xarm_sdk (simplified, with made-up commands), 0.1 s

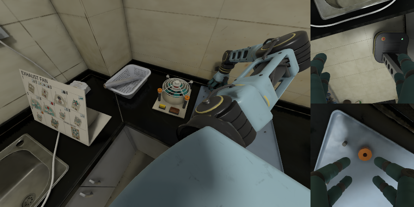R 149 -722 59, -7 7 -100, -71 -70 0, 37, tips 18 -27 131, 19 27 131, -19 26 131, -19 -26 131. L 230 391 296, 0 0 -100, 0 -100 0, 112, tips 19 66 131, 19 -66 131, -19 -66 131, -19 66 131. Base. Head -48 51. Camera 101 -57 565, 42 -46 -78, -74 -67 0
right.set_servo_cartesian([149.0, -722.1, 59.3, -179.8, 5.6, -45.2])
right.set_gripper_position(285)
right.move_thumb(18.5, -26.7, 130.7)
right.move_index(18.6, 26.9, 130.9)
right.move_middle(-18.6, 26.1, 130.6)
right.move_ring(-18.6, -26.2, 131.1)
left.set_servo_cartesian([230.5, 391.1, 295.7, 180.0, 0.1, 0.0])
left.set_gripper_position(850)
left.move_thumb(18.6, 66.1, 131.0)
left.move_index(18.6, -66.1, 131.0)
left.move_middle(-18.6, -66.1, 131.0)
left.move_ring(-18.6, 66.1, 131.0)
base.move(0.0, 0.0, 0.0)
head.move(-48.0, 51.3)

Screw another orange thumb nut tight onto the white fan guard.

right.set_servo_cartesian([148.4, -722.4, 57.9, -179.9, 5.5, -44.2])
right.move_thumb(18.5, -26.5, 130.7)
right.move_index(18.6, 26.8, 130.5)
right.move_middle(-18.6, 25.5, 130.7)
right.move_ring(-18.6, -26.4, 131.2)
left.set_servo_cartesian([230.4, 391.0, 295.6, 180.0, 0.1, 0.0])
base.move(-0.1, -0.1, 0.0)
